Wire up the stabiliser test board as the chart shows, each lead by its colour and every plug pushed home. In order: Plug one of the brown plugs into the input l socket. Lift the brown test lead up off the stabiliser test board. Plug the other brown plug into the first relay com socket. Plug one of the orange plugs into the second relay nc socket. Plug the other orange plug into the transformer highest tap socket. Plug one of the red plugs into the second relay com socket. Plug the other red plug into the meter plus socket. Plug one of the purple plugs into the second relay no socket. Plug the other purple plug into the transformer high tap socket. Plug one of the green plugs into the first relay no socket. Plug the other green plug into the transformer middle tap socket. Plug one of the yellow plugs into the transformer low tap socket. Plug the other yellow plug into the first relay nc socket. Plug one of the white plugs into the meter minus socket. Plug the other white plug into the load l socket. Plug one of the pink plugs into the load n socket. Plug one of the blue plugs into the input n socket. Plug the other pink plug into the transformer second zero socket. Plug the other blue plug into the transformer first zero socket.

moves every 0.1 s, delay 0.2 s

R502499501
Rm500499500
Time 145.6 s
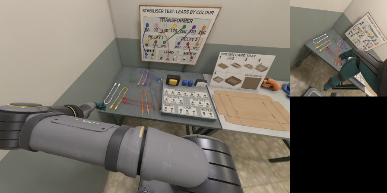C550 R453586296500600500526500597080t513490603i518589604m503589605e526549256

Ri498500500m500484499
Ri496500500m500463488
Ri496500500m501453468
Ri497500500m502464463
Rm501484473
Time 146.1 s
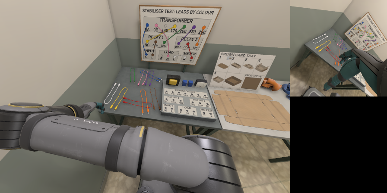C550 R453586296500600500526500597073t513490603i515589604m503562599e526549256

Rm501496488
Rm500499494
Rm500500496
R501497500m500500497
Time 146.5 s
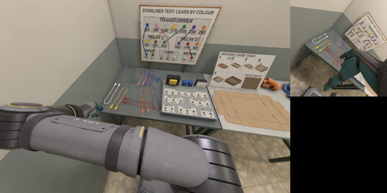C550 R453586296500600500526500597060t513490603i513589604m505537566e526549256

R501492500e500492500
R501484500e500484500
R502476501e500477500
R502470501e499476500
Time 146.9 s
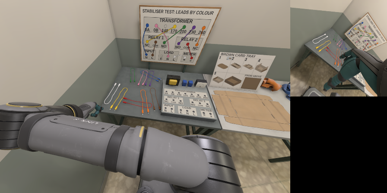C550 R453586296500600500526500597061t513489603i513589604m505537563e526550256

R501471501e499476500
R501472501e499476500
R501475501e500476500
R502476501e500476500
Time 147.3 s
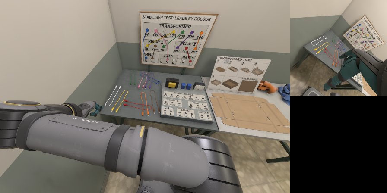C550 R453585296500600500526500597061t513489603i513589604m505537562e526551256

R502476500e500476500
R501476500e500476500
R501475501e500475500
R502477501e500475500
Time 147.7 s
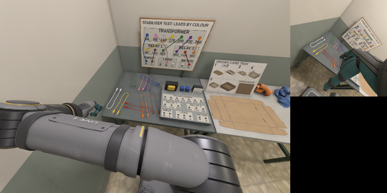C550 R453585296500600500526500597061t513489603i513589604m505537562e526551256

R502481501e501475500
Re501483500
R501495501
hold
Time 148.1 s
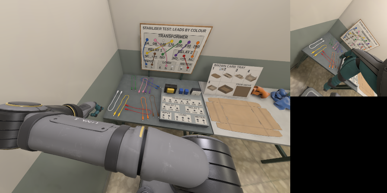C550 R453586296500600500526500597061t513489603i513589604m505537562e526551256

hold
hold
R511506508499501500500t500502500i500499500
R521514517497501499500t500507501i500494501
R531522527495502497500t500510499i500489496
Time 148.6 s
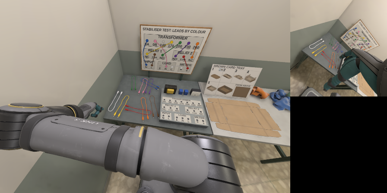C550 R453587296500600500526500597061t513489603i513589604m505537562e526550256

R537527533493503496500t500512494i500485489
R542531537491504495500t500513487i500487487
R545533540489504495500t500510488i500490491
R547534541488504495500t500510492i501490496
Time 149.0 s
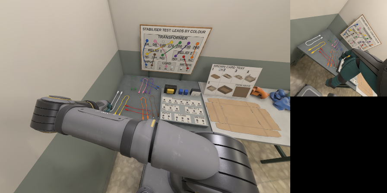C550 R462594304503600495528504596043t513500603i513575601m505537562e531548257

R547534542488505495500t500510497i501490499
R548534542488505494500t501511499i501495500
R548534543489505495500t500504499i500495500
R547531541490504495500
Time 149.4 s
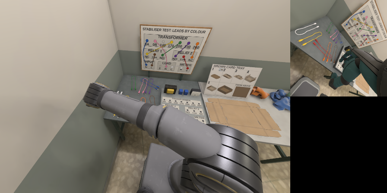C550 R478606318509598480534516593023t513513591i514562591m505537562e534548260

R545526539491503496500t500499500
R541520535493503497500t500501500i500499500
R536515531495502498500t501503500
R530510525t500501500i500498500
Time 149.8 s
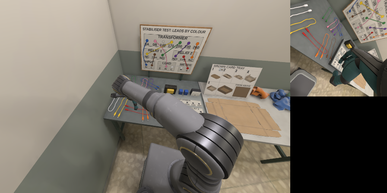C550 R495618333514593466540526588016t513518590i514557592m505537562e531549267

R524506519t501504499i501495498m500500498
R515503511t500501500i500499500m501500500
R507501505i500502500m500500501
Rm500500501
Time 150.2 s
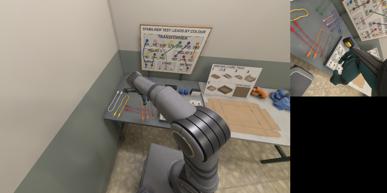C550 R506622342515591462542529586013t514520590i514555591m505537562e530551272

hold
hold
hold
hold
R502499500
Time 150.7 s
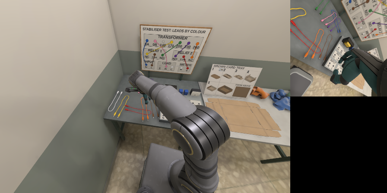C550 R508623344515591462542529586013t514521590i514557591m505536562e530551272

hold
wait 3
B504506500
B511516500
B519526500
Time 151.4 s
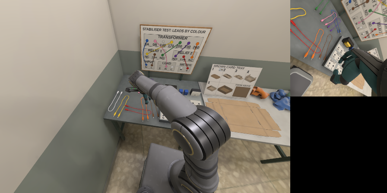C550 R508623344515591462542529586013t514521590i514557591m505536562e530551272

B526535499
B531543499
B535548500
B537551500
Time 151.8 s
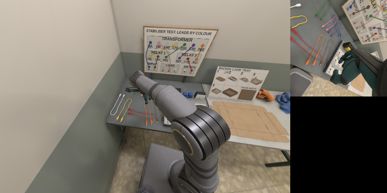C550 R508623344515591462542529586013t514521590i514557591m505536562e531551270

B536550499
B534547499
B530541499
B524534500
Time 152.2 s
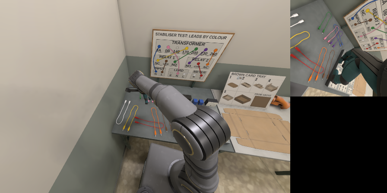C550 R508623343515591462542529586013t514521590i514557591m505536562e532551269

B517524500
B509513500
hold
hold
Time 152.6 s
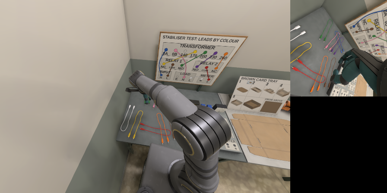C550 R508623343515591462542529586013t514521590i514557591m505536562e531551270

hold
hold
hold
hold
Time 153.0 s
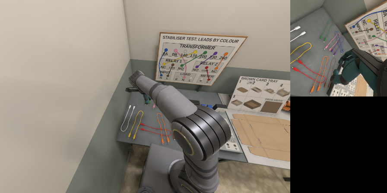C550 R508623344515591462542529586013t514521590i514557591m505536562e530551272

hold
R509510496502492503500
R517521492504484507500
R524529488506476510500
R525531488506472512500
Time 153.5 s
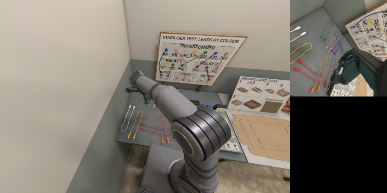C550 R508624343515592463540529587013t514521590i514557591m505536562e531551271

R524531488505470514500
R522529489504470514500
R520526491503472514500
R518523492502475512500
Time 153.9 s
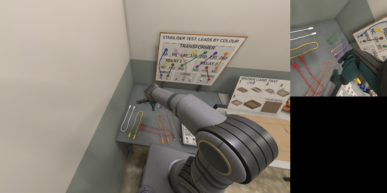C550 R516635340512596474505526596013t514521590i514557591m505536562e541547263

R518520494501476511500
R517520494499477511500
R516519495499476511500
R516520495498475512500
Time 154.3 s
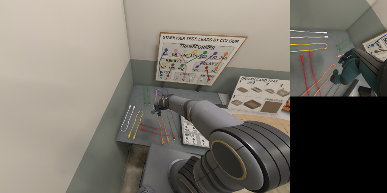C550 R523644336505598479469522593013t514521590i514557591m505536562e545546262

R517521495497472513500
R518523495496471514500
R519524494495470514500
R519525493493469513500
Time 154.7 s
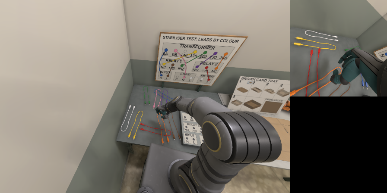C550 R528652334498597476440518578013t514521590i514557591m505536562e544548270

R520526493491469512500e502532554
R521527492490469511500e503537552
R523527491489470510500
R524527490488470509500
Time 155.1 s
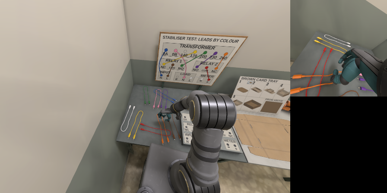C550 R535661331493594466413511547013t514521590i514557591m505536562e544557289

R526527489487470507500
R529527488487471505500
R531526487488473504500
R529521487492481503500
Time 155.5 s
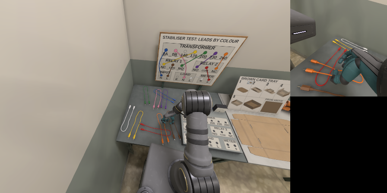C550 R544671327499587451401504510013t514521590i514557591m505536562e547572305

R526516488496490501500
R517509491
R509504496
hold
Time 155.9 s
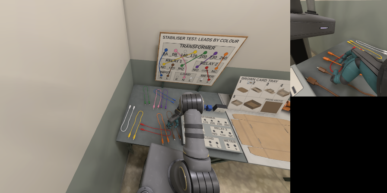C550 R554679322509581442401499484013t514521590i514557591m505536562e550584312

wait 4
R500500500
hold
hold
R499505491500501500500
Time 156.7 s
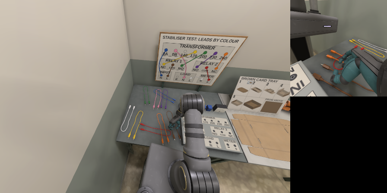C550 R556680321510581442401500483013t514521590i514557591m505536562e551585312

R497510481500503500500e497498499
R496514474500504500500
R497516475500504500500
R498517481
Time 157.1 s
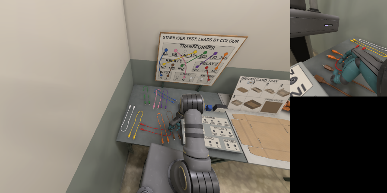C550 R556682317509581442401500485013t514521590i514557591m505536562e551584312

R499517488
R499512494
hold
hold
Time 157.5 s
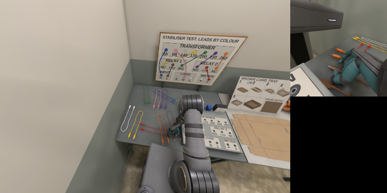C550 R555688311507581442401500488013t514521590i514557591m505536562e551585312

hold
hold
R500500500
R499501500
R499502500
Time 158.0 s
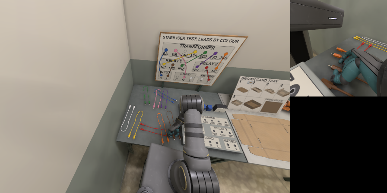C550 R555689311507581442401500488013t514521590i514557591m505536562e551586313

R500503500
hold
R501502500
R500503500
